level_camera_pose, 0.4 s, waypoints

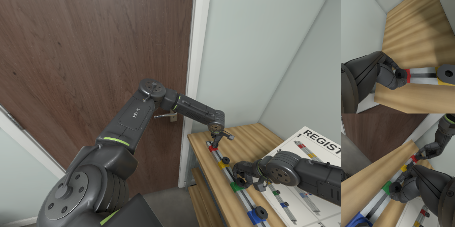R 283 492 222, 8 98 -19, -35 20 92, 16, tips 13 19 104, 13 57 105, 5 37 55, -8 34 50, -18 34 44. L 244 491 414, -14 98 -14, -69 -20 -69, 16, tips 14 -19 104, 12 -58 105, 6 -37 55, -8 -34 50, -18 -34 45. Base. Camera 548, 0 57 82, 100 0 0
R571623306508598481465520592016t500500500i500500500m500500500r500500500l500500500 L561623353486598486431480431016t500500500i500500500m500500500r500500500l500500500 B500500500

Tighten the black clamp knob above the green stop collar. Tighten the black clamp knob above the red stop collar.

R571623306488598485562519576000t503526491i503477492m500501497r499501498l500501498 L561623354481598503404481519001t503470489i506532485m500499498r500499498l500499498
